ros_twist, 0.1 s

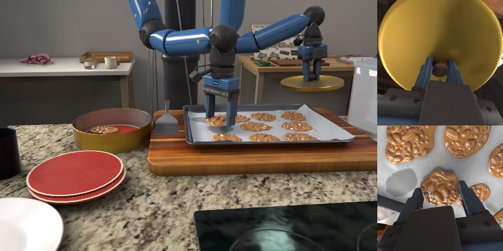R 488 81 67, 0 0 -100, 80 60 0, 71. L 186 489 115, 3 9 -99, 7 -99 -9, 30. Base. Camera 1324 -80 369, -93 8 -36, 8 100 0

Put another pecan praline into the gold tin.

right_twist: {linear: {x: -0.025, y: -0.184, z: 0.093}, angular: {x: 0.00, y: -0.01, z: -0.45}}
right_gripper: {position: 0.069}
left_twist: {linear: {x: 0.000, y: 0.000, z: 0.000}, angular: {x: 0.00, y: 0.00, z: 0.00}}
left_gripper: {position: 0.000}
cmd_vel: {linear: {x: 0.000, y: 0.000}, angular: {z: 0.00}}
